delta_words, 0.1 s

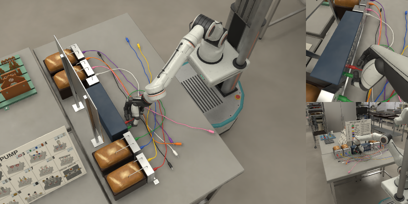R -66 1539 773, -21 81 -55, -42 44 80, 9, tips 24 45 155, 25 89 157, 9 62 105, -14 58 92, -30 55 85. Base. Camera 1583, 3 86 51, 100 -4 0

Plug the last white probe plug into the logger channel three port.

R right 3 up 12 away 7 tipaway 0t500500500i500500500m500500500r500500502l501500500 B500500500
